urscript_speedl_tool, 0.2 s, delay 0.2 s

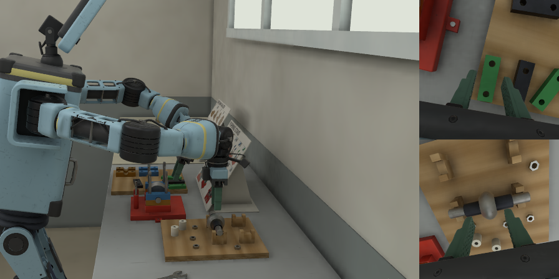R 34 527 1482, 0 100 -1, 14 -1 -99, 47. L -122 580 1942, -33 94 -6, -18 0 98, 40. Base. Camera 648, 1 22 98, 100 -3 0

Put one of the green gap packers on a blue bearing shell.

speedl(in_tool([0.000, 0.000, 0.000, 0.00, 0.00, 0.00]), a=5) # right
rq_move(146) # right
speedl(in_tool([-0.040, 0.014, 0.079, 0.05, -0.02, -0.03]), a=5) # left
rq_move(163) # left
set_base([0.000, 0.000, 0.00])
